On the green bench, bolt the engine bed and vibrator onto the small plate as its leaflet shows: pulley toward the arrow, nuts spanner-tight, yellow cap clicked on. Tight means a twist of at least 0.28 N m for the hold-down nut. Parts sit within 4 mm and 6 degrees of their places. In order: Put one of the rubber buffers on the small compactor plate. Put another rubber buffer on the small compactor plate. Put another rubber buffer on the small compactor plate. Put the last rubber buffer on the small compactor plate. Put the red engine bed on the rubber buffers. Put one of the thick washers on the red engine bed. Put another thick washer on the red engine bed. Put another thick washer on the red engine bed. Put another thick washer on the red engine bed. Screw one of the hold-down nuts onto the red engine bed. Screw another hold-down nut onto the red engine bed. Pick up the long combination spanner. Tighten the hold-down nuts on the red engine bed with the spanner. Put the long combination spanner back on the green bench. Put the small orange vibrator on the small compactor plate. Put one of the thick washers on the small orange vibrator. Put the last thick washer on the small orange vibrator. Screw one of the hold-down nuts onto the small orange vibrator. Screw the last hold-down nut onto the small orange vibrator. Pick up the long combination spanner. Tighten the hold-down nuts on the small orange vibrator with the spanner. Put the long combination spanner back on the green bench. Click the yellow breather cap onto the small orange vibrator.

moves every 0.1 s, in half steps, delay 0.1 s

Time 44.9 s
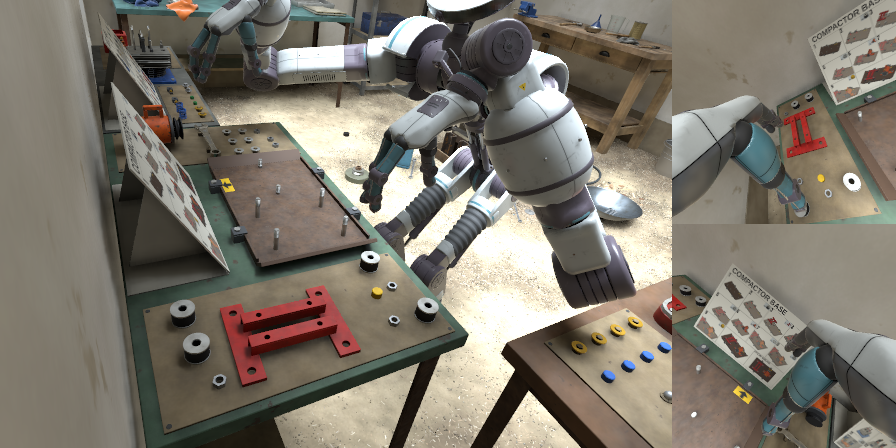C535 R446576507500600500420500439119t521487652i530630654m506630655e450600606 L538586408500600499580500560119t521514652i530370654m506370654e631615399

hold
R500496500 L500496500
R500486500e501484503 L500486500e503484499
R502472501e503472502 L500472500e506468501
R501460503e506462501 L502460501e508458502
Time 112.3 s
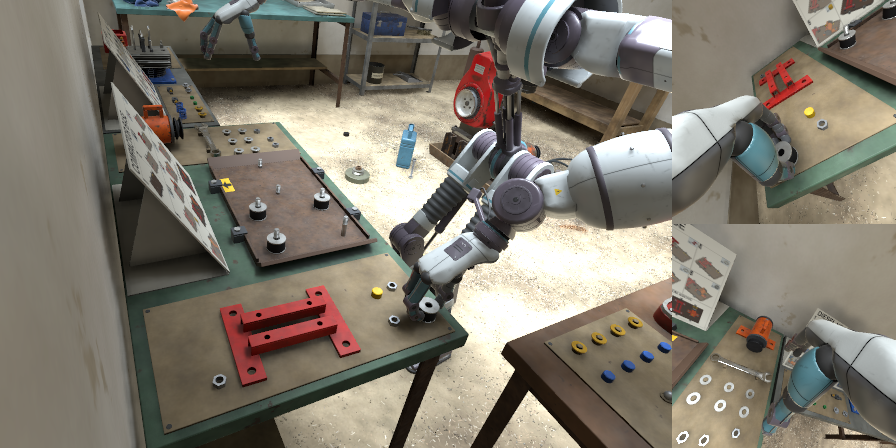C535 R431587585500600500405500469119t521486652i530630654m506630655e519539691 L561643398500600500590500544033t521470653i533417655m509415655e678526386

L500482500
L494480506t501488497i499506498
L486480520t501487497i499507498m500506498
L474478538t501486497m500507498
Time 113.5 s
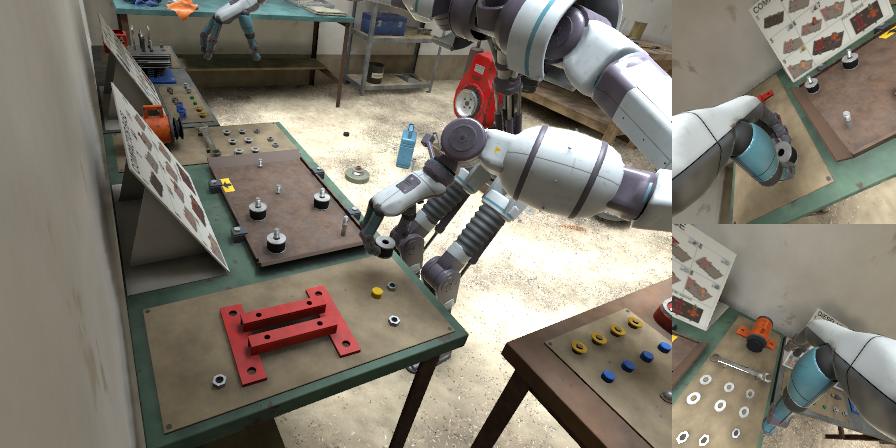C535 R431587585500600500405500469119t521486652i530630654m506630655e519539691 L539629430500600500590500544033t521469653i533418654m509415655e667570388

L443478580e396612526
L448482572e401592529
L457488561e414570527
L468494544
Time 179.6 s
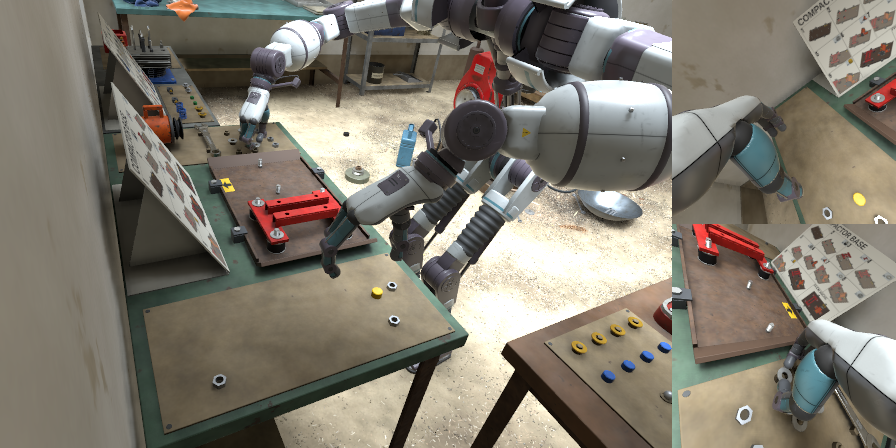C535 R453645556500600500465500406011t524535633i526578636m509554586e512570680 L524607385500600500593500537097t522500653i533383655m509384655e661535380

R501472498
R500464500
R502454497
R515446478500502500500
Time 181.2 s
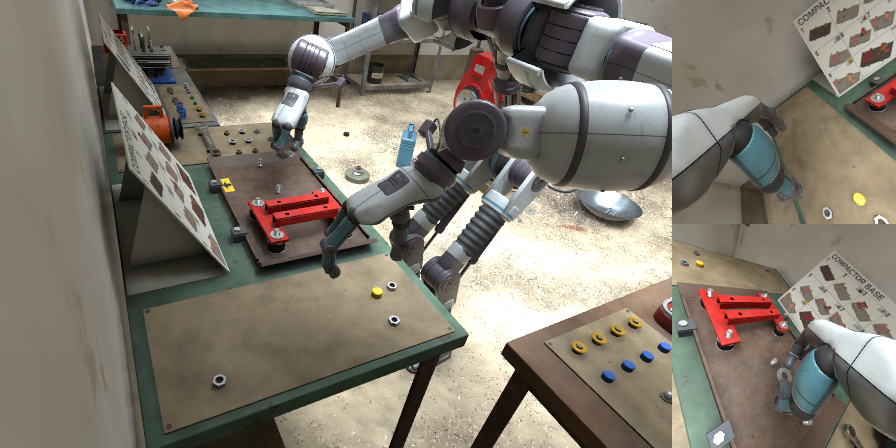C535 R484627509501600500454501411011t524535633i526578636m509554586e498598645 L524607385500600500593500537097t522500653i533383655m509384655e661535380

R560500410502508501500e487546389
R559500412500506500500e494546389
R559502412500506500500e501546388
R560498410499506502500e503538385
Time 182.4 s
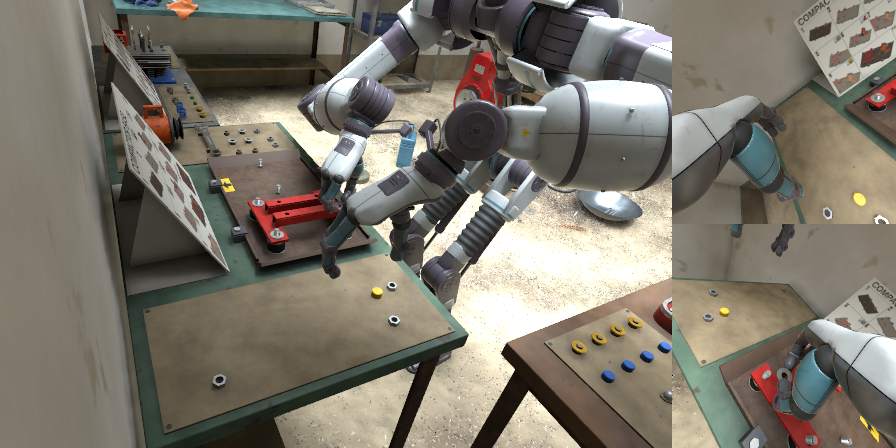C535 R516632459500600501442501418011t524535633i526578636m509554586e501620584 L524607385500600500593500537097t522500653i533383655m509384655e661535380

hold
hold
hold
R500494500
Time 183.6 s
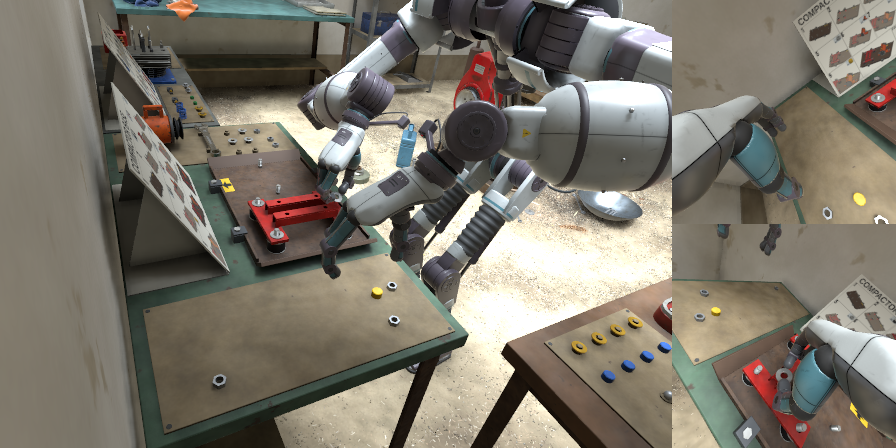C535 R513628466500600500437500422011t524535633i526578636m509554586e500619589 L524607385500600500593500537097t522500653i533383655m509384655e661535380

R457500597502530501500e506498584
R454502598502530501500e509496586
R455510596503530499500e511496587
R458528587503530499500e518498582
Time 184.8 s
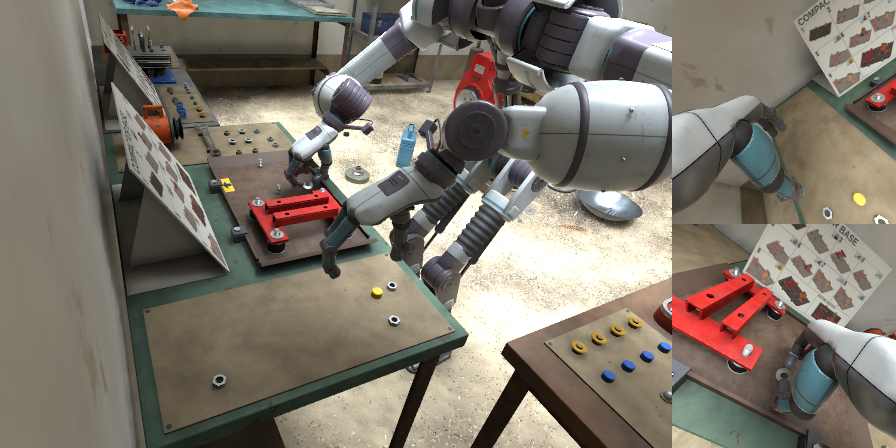C535 R496644502500600501411500454011t524535633i526578636m509554586e509621626 L524607385500600500593500537097t522500653i533383655m509384655e661535380

hold
hold
R500504500
R500508500
R500510500
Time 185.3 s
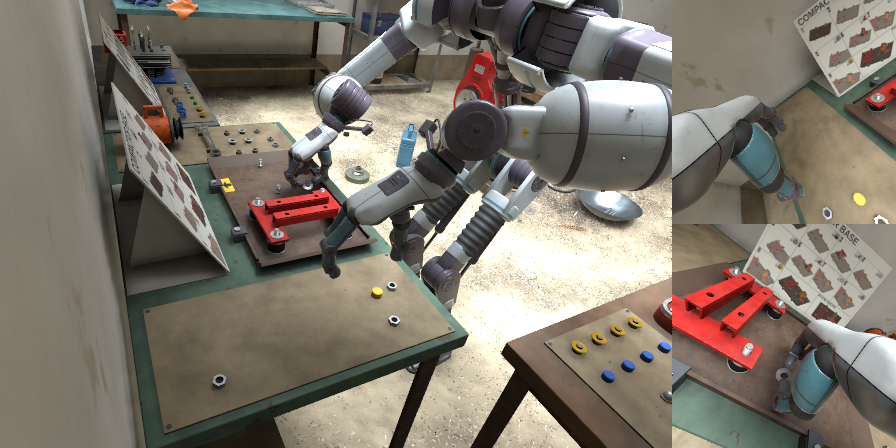C535 R496644502500600501411500454011t524535633i526578636m509554586e509621626 L524607385500600500593500537097t522500653i533383655m509384655e661535380

R500508500
R500508500
R500508500
R498510499
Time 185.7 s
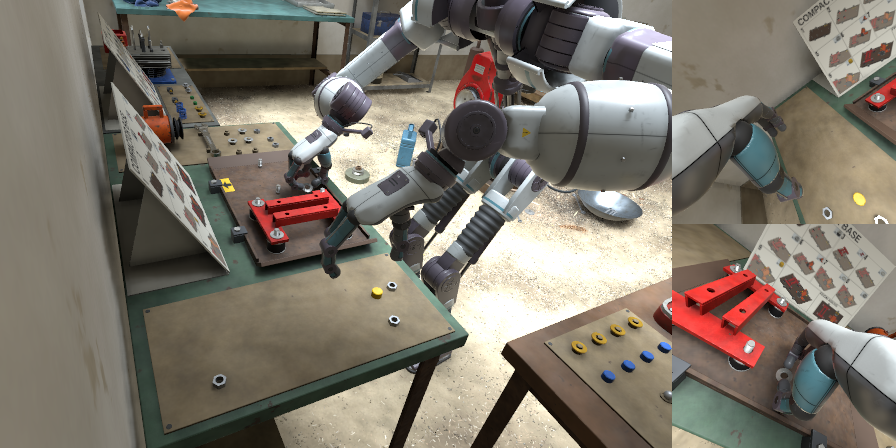C535 R496646502500600501411500454011t524535633i526578636m509554586e510621626 L524607385500600500593500537097t522500653i533383655m509384655e661535380

R498510499
R500510500
R502510501
R500510500
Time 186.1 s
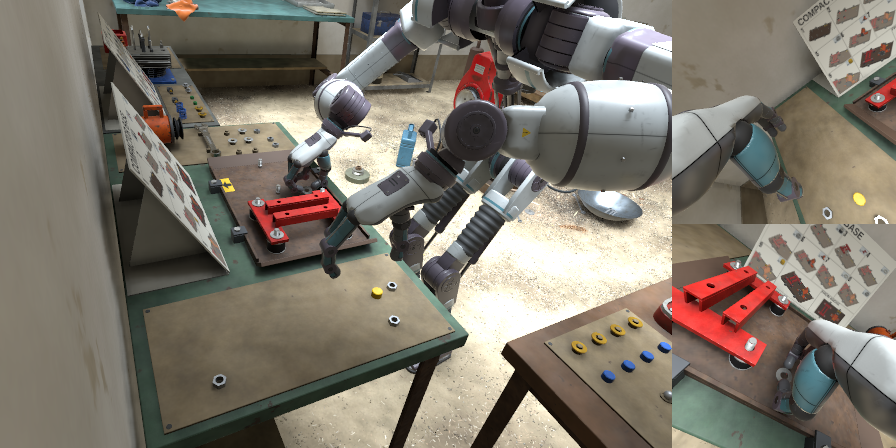C535 R496648502500600501411500454011t524535633i526578636m509554586e511622627 L524607385500600500593500537097t522500653i533383655m509384655e661535380

R500508500
R500500500
hold
hold
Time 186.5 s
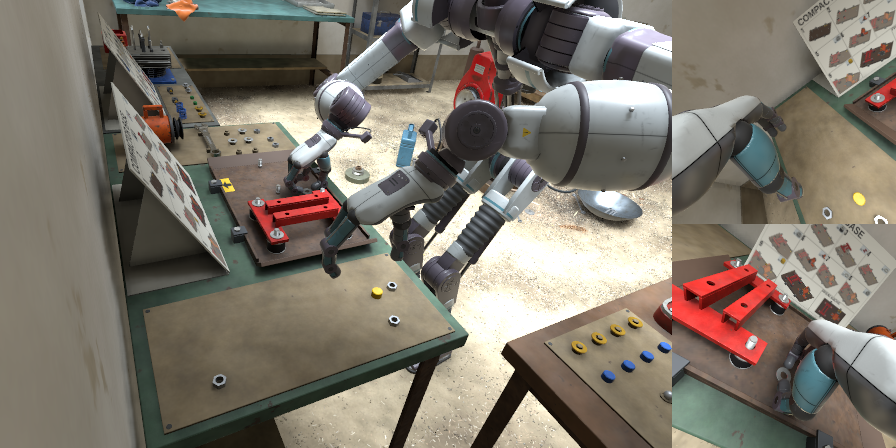C535 R496649502500600501411500454011t524535634i526578636m509554586e511622627 L524607385500600500593500537097t522500653i533383655m509384655e661535380

hold
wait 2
R500494500
R500488500
R501484498
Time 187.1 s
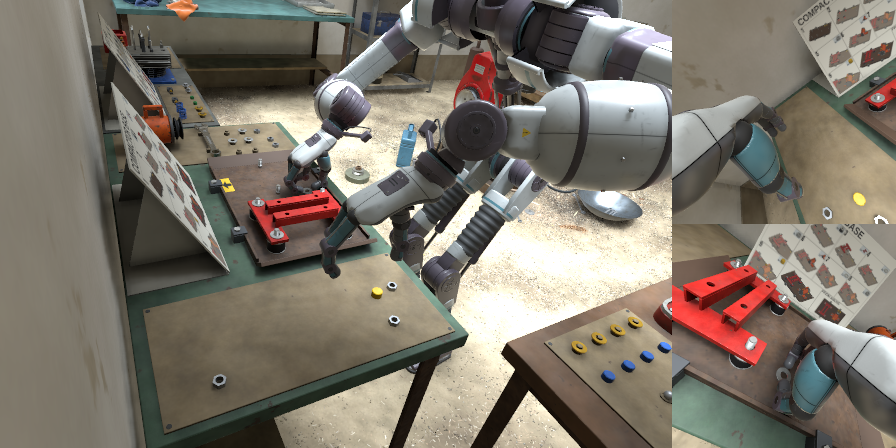C535 R496648502500600501411500454011t524535634i526578636m509554586e511622627 L524607385500600500593500537097t522500653i533383655m509384655e661535380

R500482500500502500500
R500480500
R500478500
R500474500
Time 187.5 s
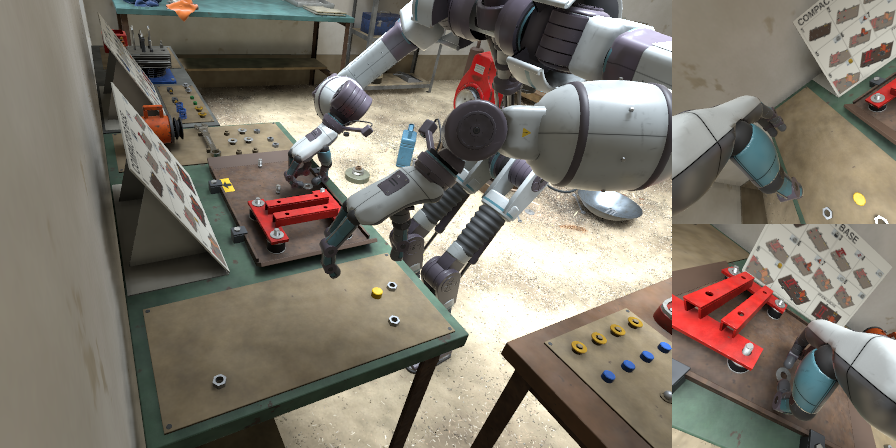C535 R496644502500600500411500455011t524535634i526578636m509554586e510622626 L524607385500600500593500537097t522500653i533383655m509384655e661535380

R500472500
R501464498
R501454494500498500500e479488481
R511446476500492500500
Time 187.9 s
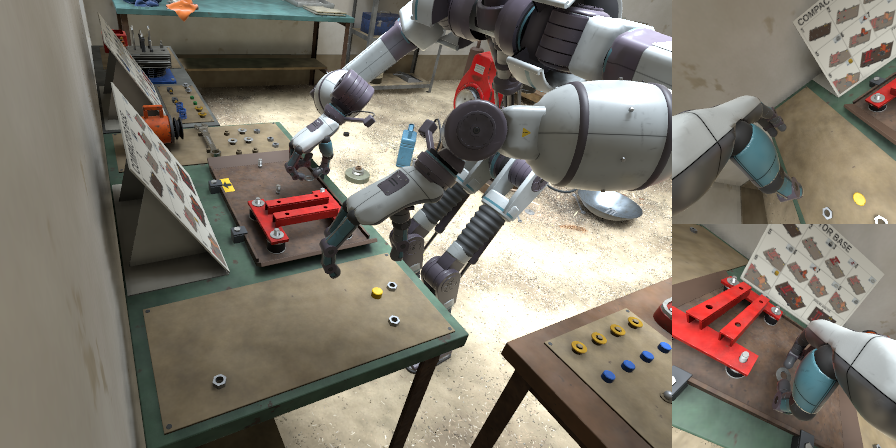C535 R496638502500600500411500455011t524535634i526578636m509554586e509621624 L524607385500600500593500537097t522500653i533383655m509384655e661535380

R522446453500486500500
R534464427501478498500
R541482411501472498500e480502413
R543494403500468500500e484500415
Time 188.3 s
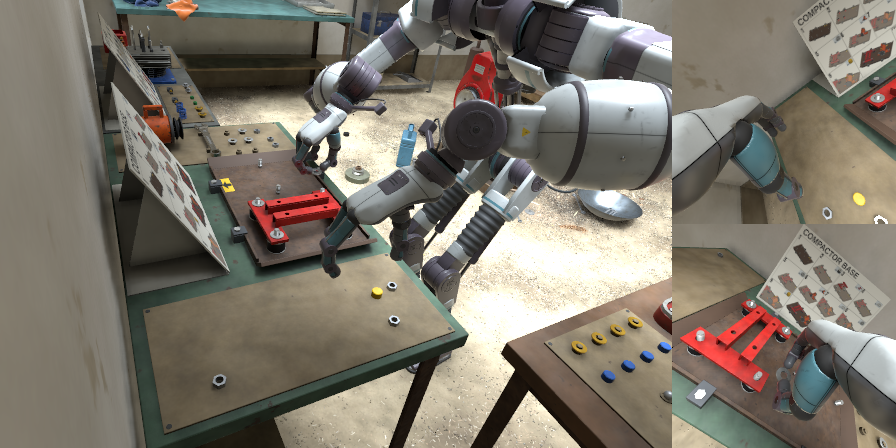C535 R502628490500600500417500444011t524535634i526578636m509554586e504620611 L524607385500600500593500537097t522500653i533383655m509384655e661535380

R545498404500468500500e491500419
R545502408498470499500e495500424
R542506413498472499500e499500433
R534514427498474499500e503502449
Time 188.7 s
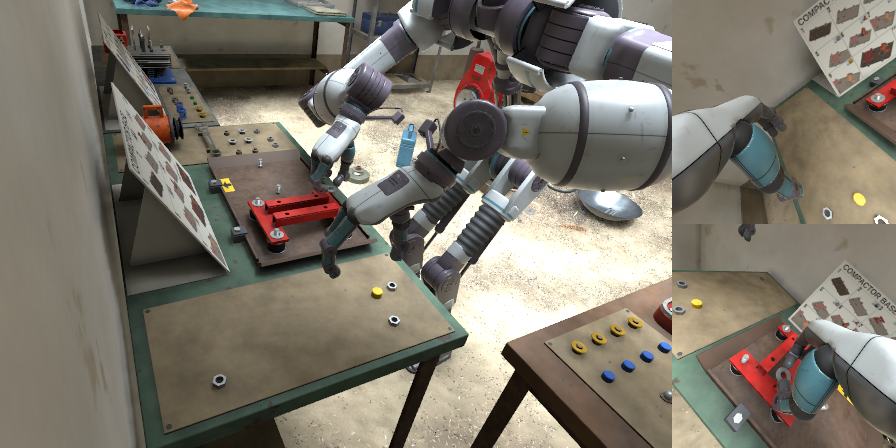C535 R511628470500600501432501426011t524535634i526578636m509554586e501620593 L524607385500600500593500537097t522500653i533383655m509384655e661535380

R526520446498480499500e504502468
R514526471498488499500
R503524490
R500516500
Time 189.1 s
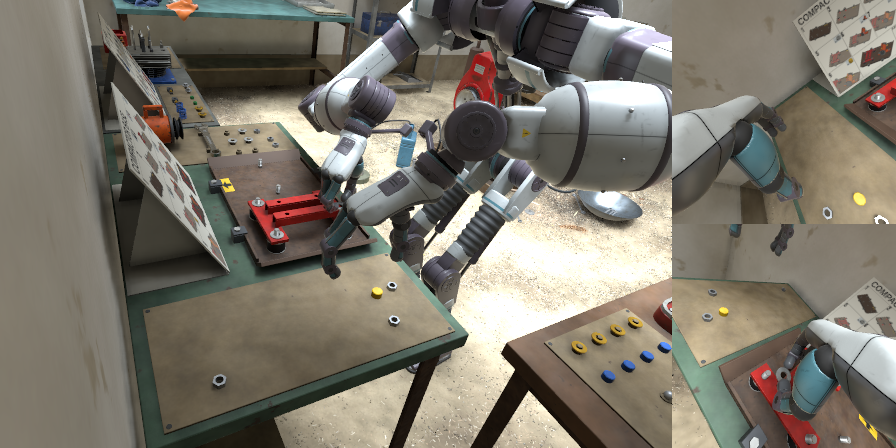C535 R516632460500600501442501418011t524535634i526578636m509554586e501620584 L524607385500600500593500537097t522500653i533383655m509384655e661535380

hold
hold
R500500500498500499500
hold
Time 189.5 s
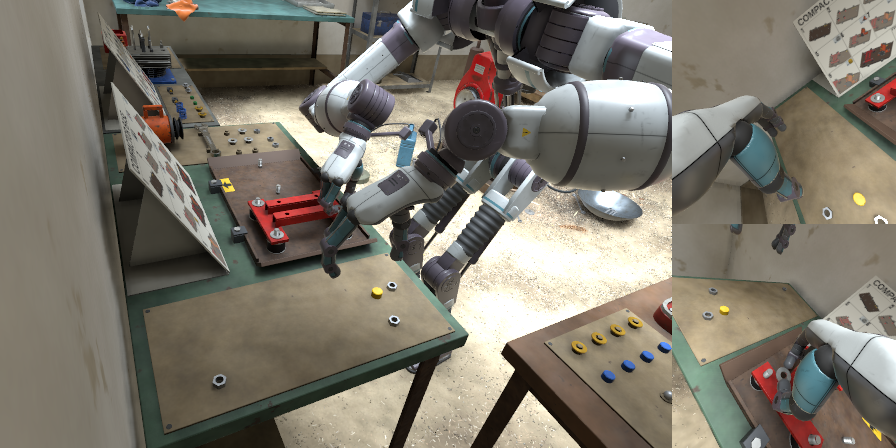C535 R516633460500600501442500418011t524535634i526578636m509554586e502621585 L524607385500600500593500537097t522500653i533383655m509384655e661535380

hold
hold
R504502497
R508502493
R509500492499500502500
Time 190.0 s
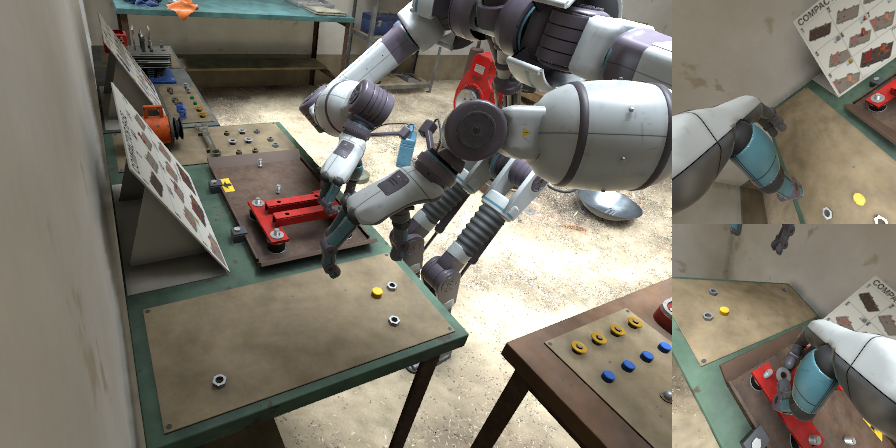C535 R516633460500600500442500418011t524535634i526578636m509554586e502621585 L524607385500600500593500537097t522500653i533383655m509384655e661535380

R508500493
R508500493
R510502494
R511502492
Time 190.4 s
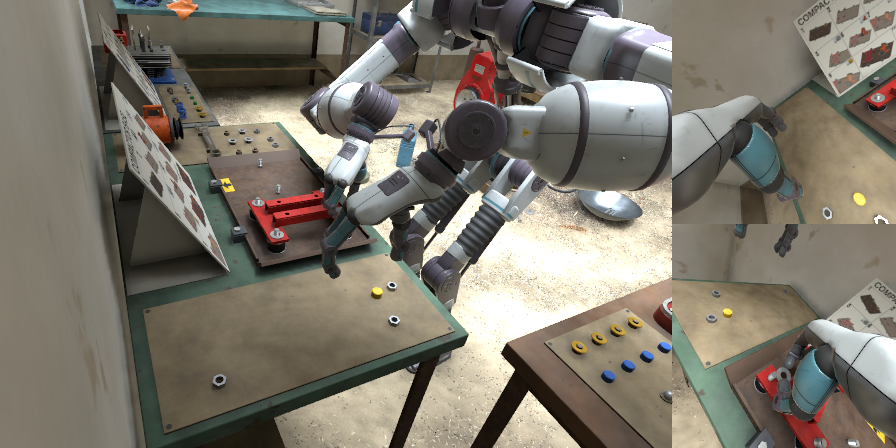C535 R518633458500600500442499419011t524535634i526578636m509554586e503622584 L524607385500600500593500537097t522500653i533383655m509384655e661535380

R509502492
R508502493
R506504497
R503506499
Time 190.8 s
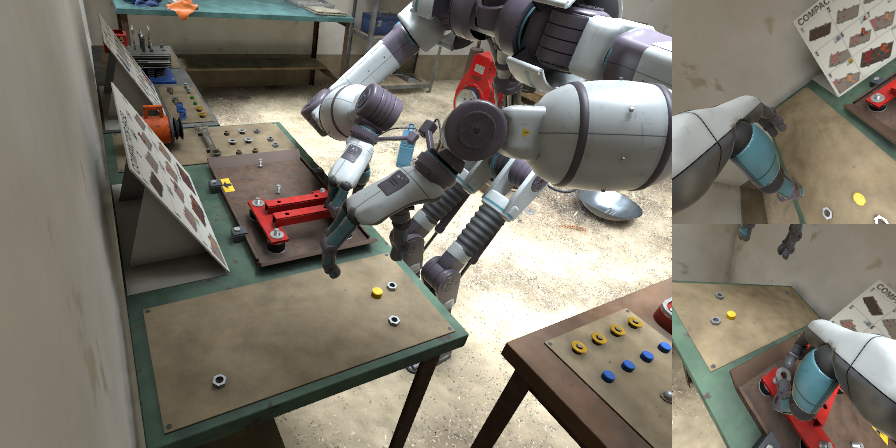C535 R520634456500600500442499418011t524535634i526578636m509554586e504622582 L524607385500600500593500537097t522500653i533383655m509384655e661535380

R500506500
R500506500
R500506500
R500508500
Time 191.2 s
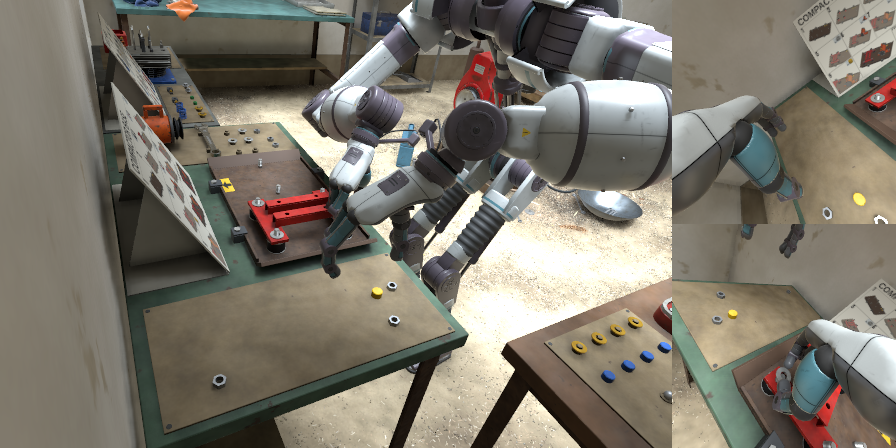C535 R520635456500600500442499418011t524535634i526578636m509554586e505623582 L524607385500600500593500537097t522500653i533383655m509384655e661535380

R500510500
R500510500
R500510500
R500512500
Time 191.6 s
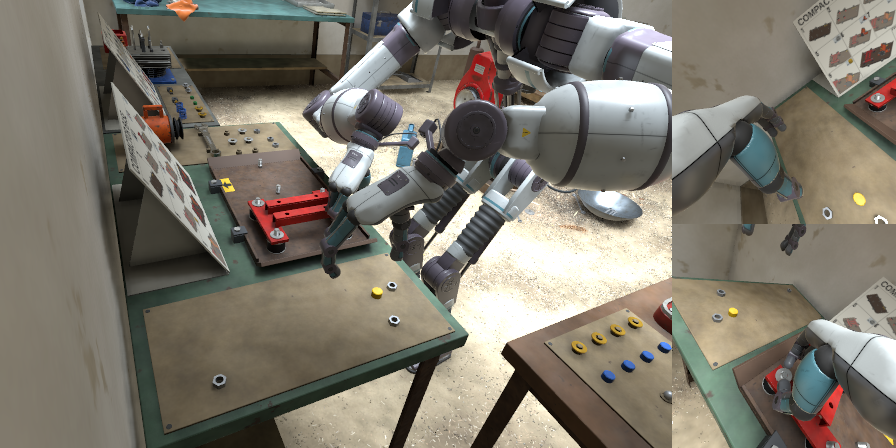C535 R520637456500600500442499419011t524535634i526578636m509554586e505623582 L524607385500600500593500537097t522500653i533383655m509384655e661535380

R500498500
hold
hold
R500500500
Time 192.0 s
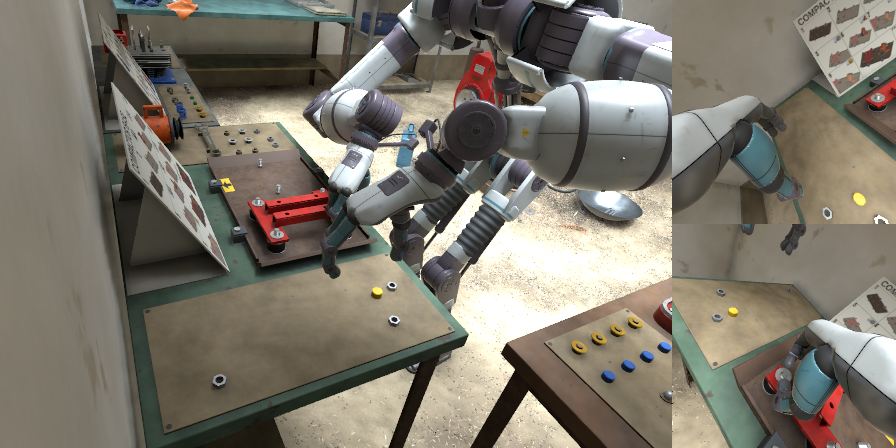C535 R520637456500600499442499418011t524535634i526578636m509554586e505624583 L524607385500600500593500537097t522500653i533383655m509384655e661535380

hold
hold
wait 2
R499502497
R501502498
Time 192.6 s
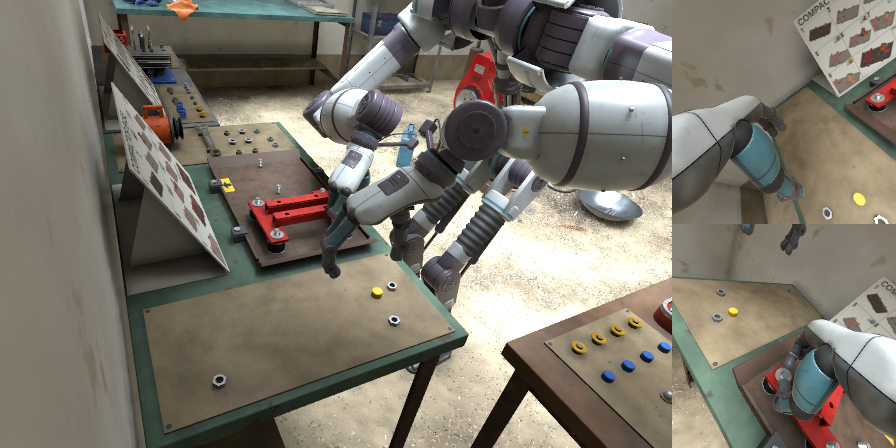C535 R520637456500600500442499418011t524535634i526578636m509554586e505624582 L524607385500600500593500537097t522500653i533383655m509384655e661535380

R503502499
R502502501
R502502501
R499502502
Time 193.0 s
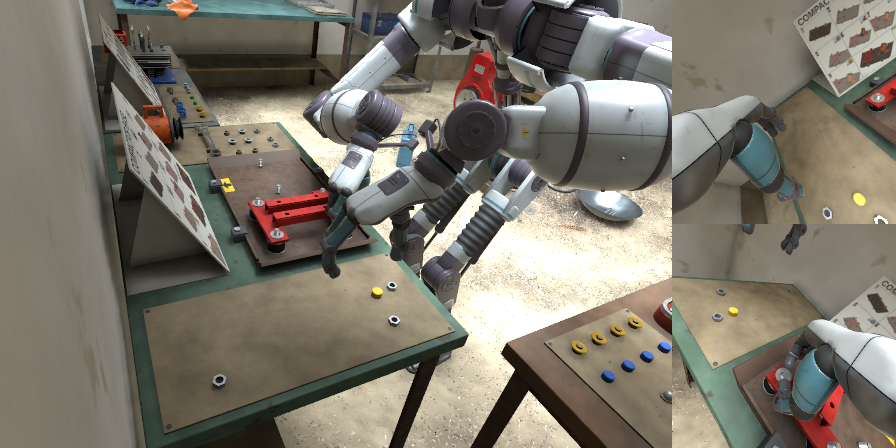C535 R520637456500600499442499418011t524535634i526577636m509554586e505624583 L524607385500600500593500537097t522500653i533383655m509384655e661535380

hold
R500502500
R501504498
R501508498
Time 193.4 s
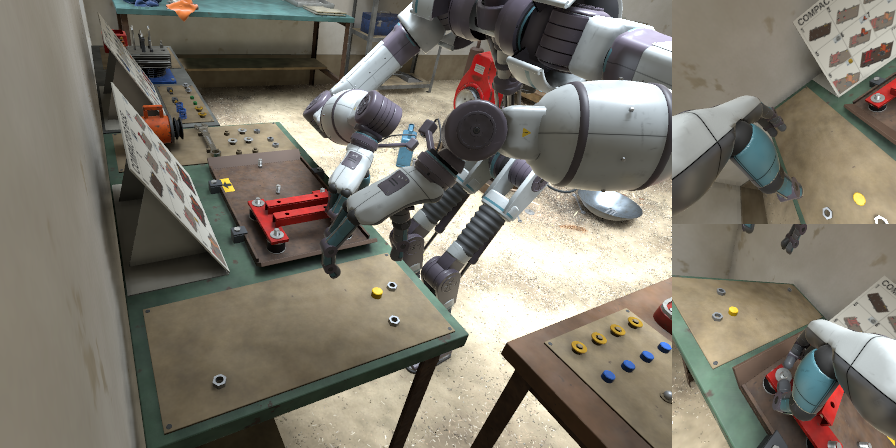C535 R520638456500600500442499418011t524535634i526578636m509554586e505624583 L524607385500600500593500537097t522500653i533383655m509384655e661535380

R500508500
R500508500
R500508500
hold
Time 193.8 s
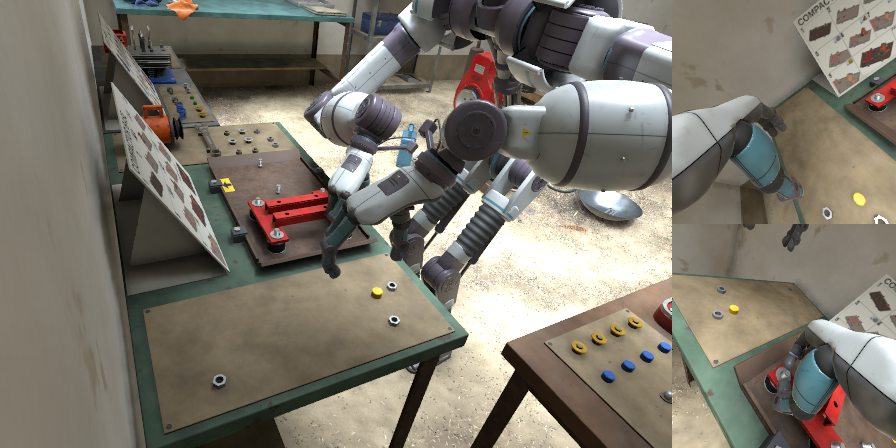C535 R520639456500600500442499418011t524535634i526577636m509554586e506624583 L524607385500600500593500537097t522500653i533383655m509384655e661535380

hold
R500500500
hold
hold
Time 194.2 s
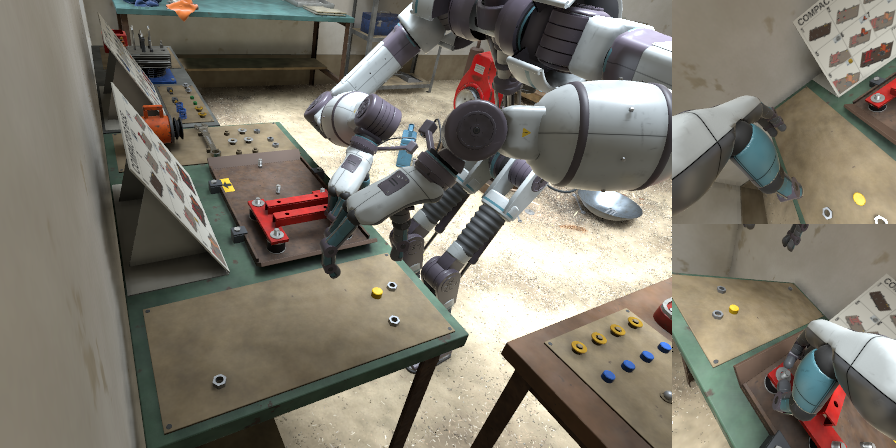C535 R520639456500600499442499419011t524535634i526578636m509554586e506625583 L524607385500600500593500537097t522500653i533383655m509384655e661535380

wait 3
Rt500501500i501498499
Rt500501500i500499500
Rt500499500i500501500
hold
Rt500498500i500502500
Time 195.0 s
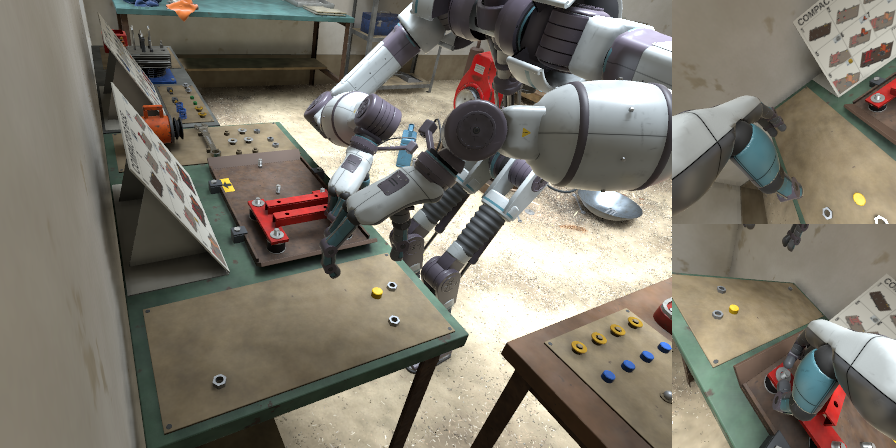C535 R520639456500600500442499418011t524534634i526578636m509554586e506625583 L524607385500600500593500537097t522500653i533383655m509384655e661535380

Rt500498500i500502500
Rt500495500i499506500
Rt500493500i498512500m500500503
Rt500495500i498512499m500500505
Rt500499500i499510499m500500505
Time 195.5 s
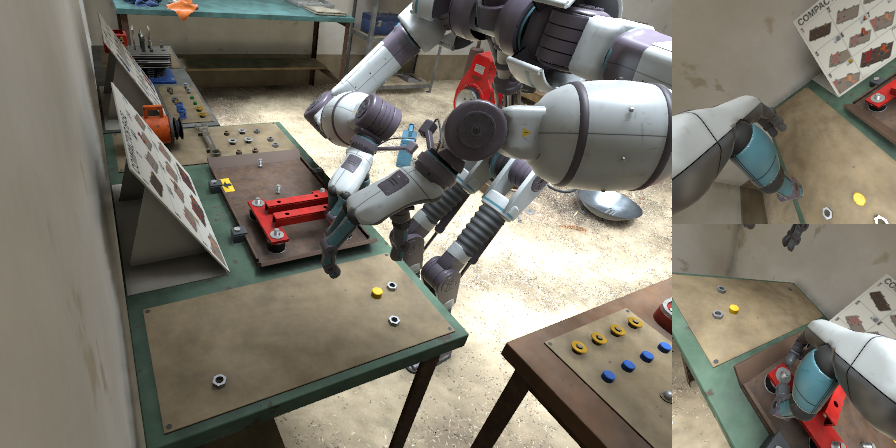C535 R520639456500600500442499418022t524528634i525587636m509554588e506625583 L524607385500600500593500537097t522500653i533383655m509384655e661535380

Ri500501499m500500504
Ri500497500
hold
hold
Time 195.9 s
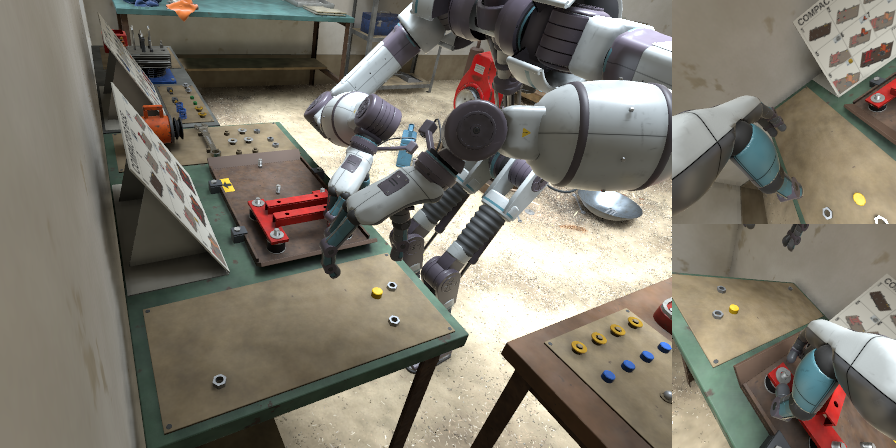C535 R520639456500600500442499418024t524528634i525590635m509554593e506625583 L524607385500600500593500537097t522500653i533383655m509384655e661535380

Ri500499500
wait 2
R500480500
R496460503
R485446519
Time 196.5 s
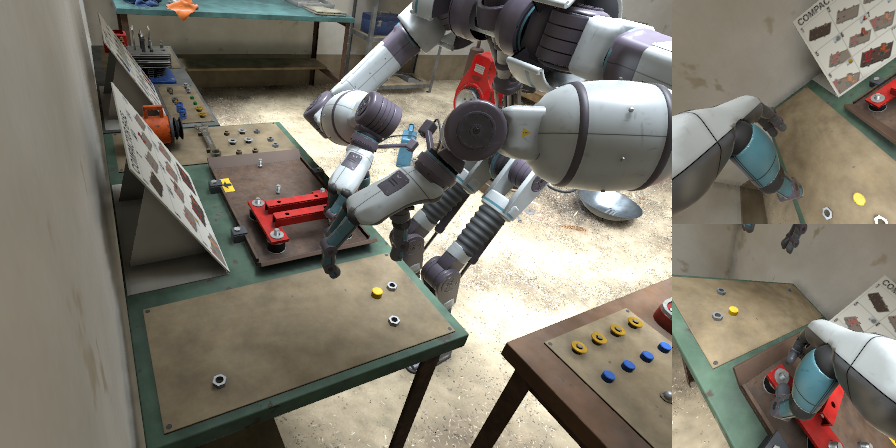C535 R520636456500600499442499418023t524528634i525589635m509554593e506624583 L524607385500600500593500537097t522500653i533383655m509384655e661535380

R468448540503498499500
R450462561502496501500e467472559
R437482575500494500500e469472588
R433494582e476474604
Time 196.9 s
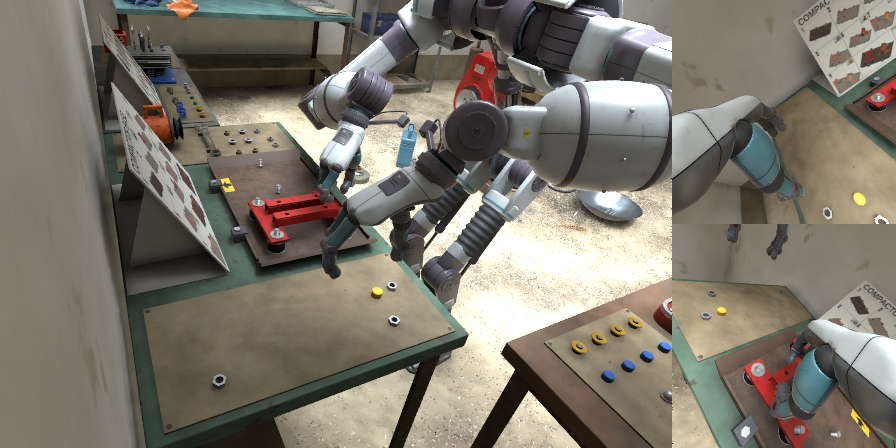C535 R512627466499600500444499417023t524528634i525589635m509554593e501620588 L524607385500600500593500537097t522500653i533383655m509384655e661535380

R433498582501496498500
R433500582501494498500
R433500582501494498500
R433500582500496500500
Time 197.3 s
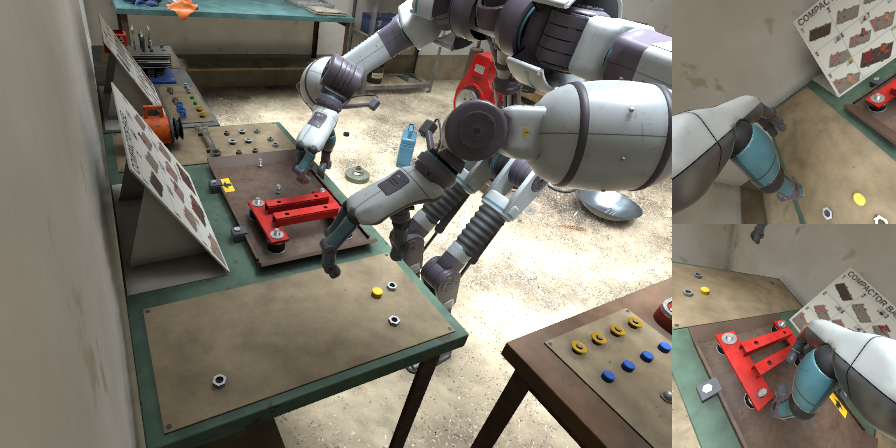C535 R498627484500600500447500415023t524528634i525589635m509554593e497614611 L524607385500600500593500537097t522500653i533383655m509384655e661535380

R433500582500496500500e499454600
R434500580500496500500e501450599
R433500579500496500500
R433502582501494498500
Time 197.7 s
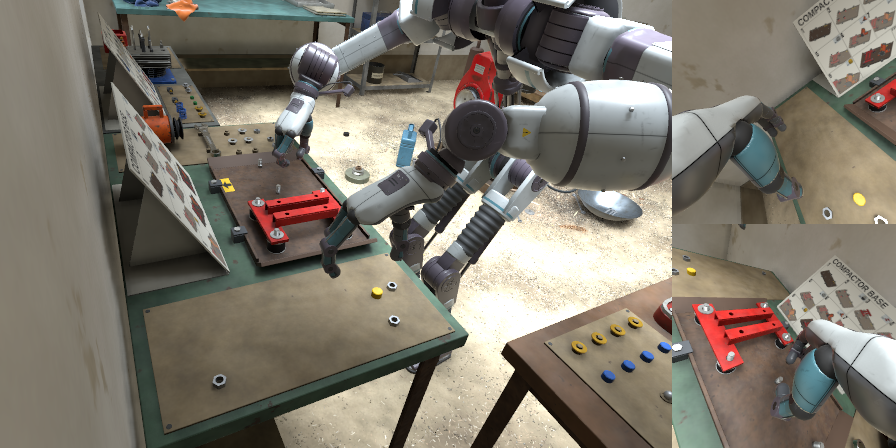C535 R484627502499600500450499413023t524528634i525589635m509554593e497604633 L524607385500600500593500537097t522500653i533383655m509384655e661535380

R433500582
R433498582500496500500
R433500582500494500500
R432500581
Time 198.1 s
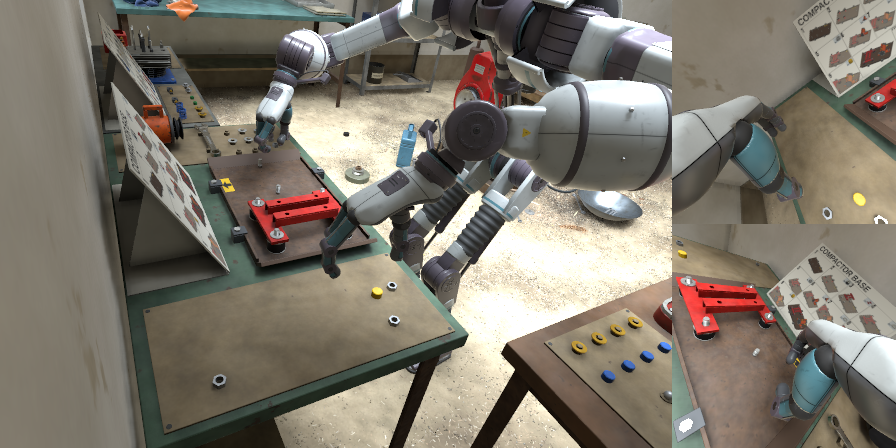C535 R469627519499600500454500411023t524528634i525589635m509554593e500593652 L524607385500600500593500537097t522500653i533383655m509384655e661535380

R433500579500496500500
R434500580500494500500
R433500582e516442553
R433500582500496500500e515444547
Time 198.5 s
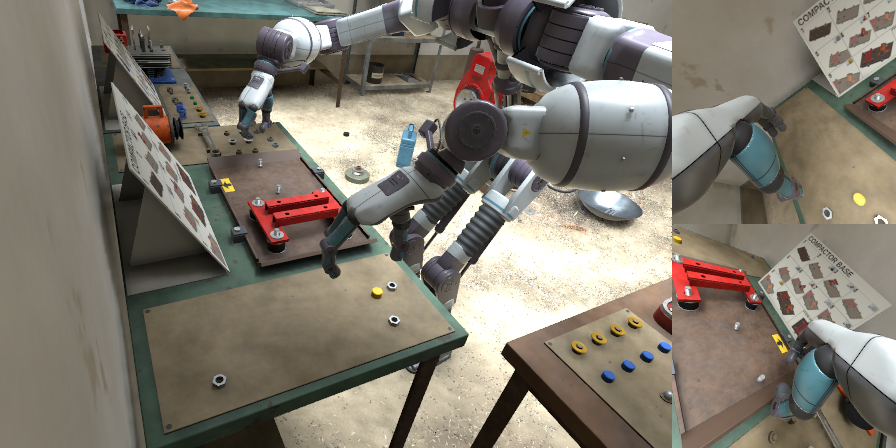C535 R455627537499600500457500410023t524528634i525589635m509554593e504581667 L524607385500600500593500537097t522500653i533383655m509384655e661535380

R433500582500496500500
R433500582500496500500
R434502580500496500500
R438510578501494498500
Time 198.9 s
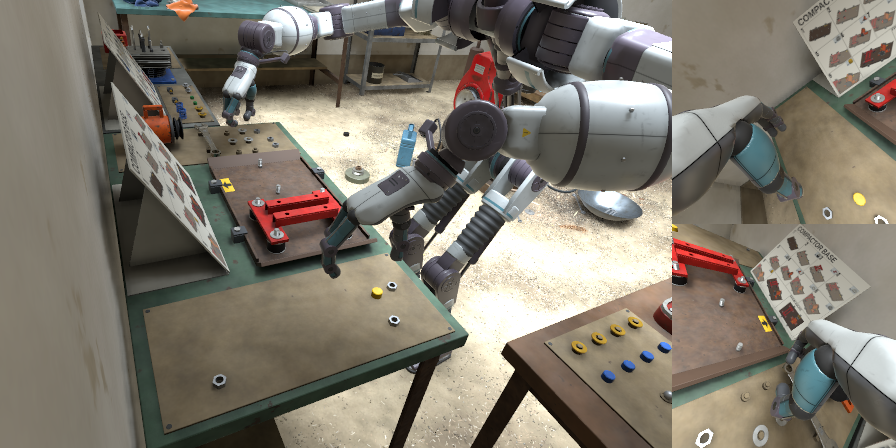C535 R442627552499600500460500409023t524528634i525589635m509554593e508571676 L524607385500600500593500537097t522500653i533383655m509384655e661535380

R443522569
R459534548502498501500
R478546527502498501500
R491542511
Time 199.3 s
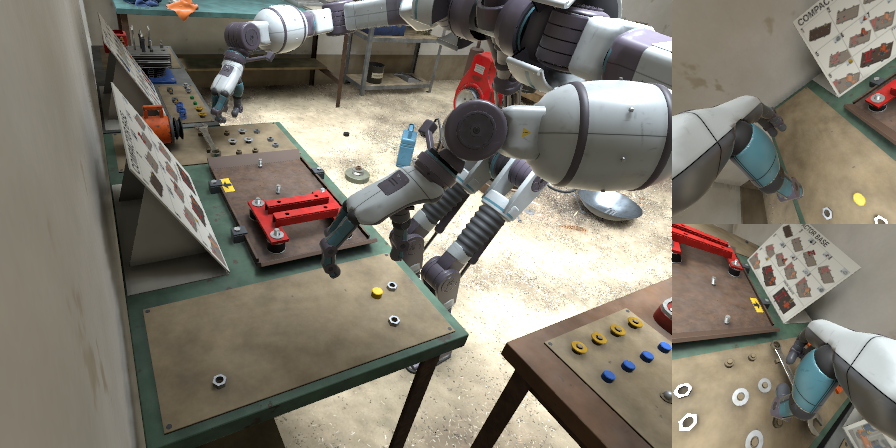C535 R430632567500600500463500407023t524528634i525589635m509554593e510568679 L524607385500600500593500537097t522500653i533383655m509384655e661535380

R498530503
R500514500
hold
R500500500
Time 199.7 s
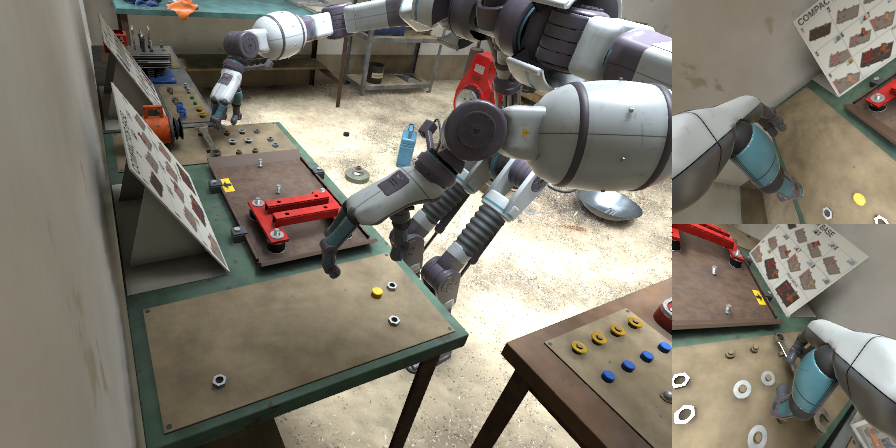C535 R430638568500600500463500407023t524528634i525589635m509554593e510570678 L524607385500600500593500537097t522500653i533383655m509384655e661535380

hold
R503504499
R509516496
R518530492
R518542492
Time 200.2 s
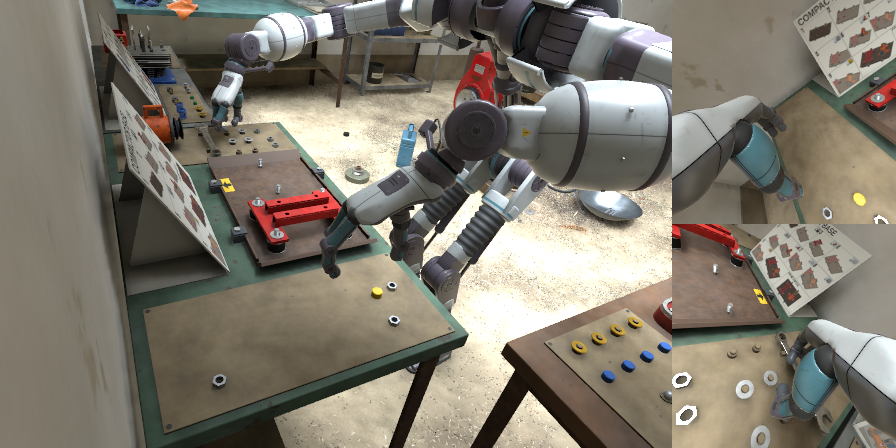C535 R431640568500600501463501407023t524528634i525589635m509554593e511570678 L524607385500600500593500537097t522500653i533383655m509384655e661535380

R512544495
R506534497
R501520498
R500508500499500502500
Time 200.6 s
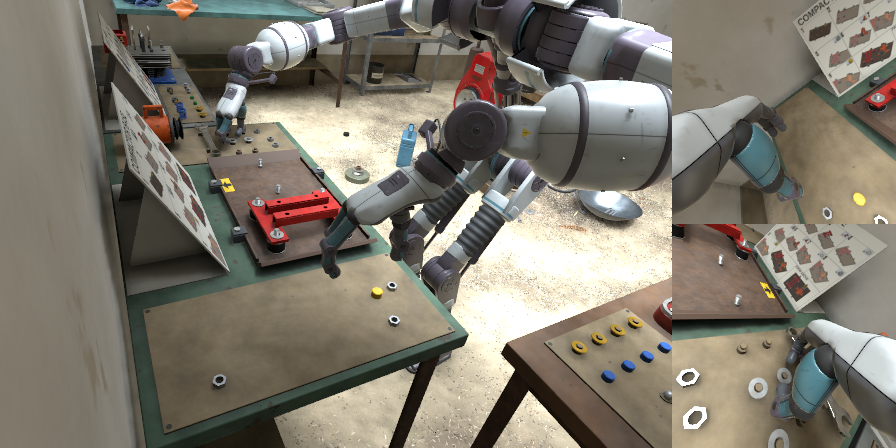C535 R433648567500600501463500407023t524528634i525589635m509554593e511574678 L524607385500600500593500537097t522500653i533383655m509384655e661535380

hold
hold
Rt500501499i500498500
Rt500505499i501495500
Rt500505500
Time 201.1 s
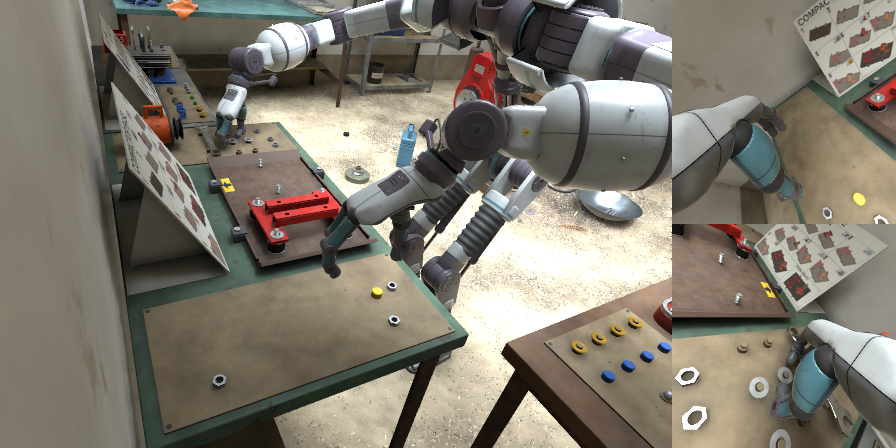C535 R433649567499600500463500407022t524528634i525588635m509554593e512574678 L524607385500600500593500537097t522500653i533383655m509384655e661535380

Ri501495500
Ri500495500
Rt500501500i500495500
Rt500502500i500495501
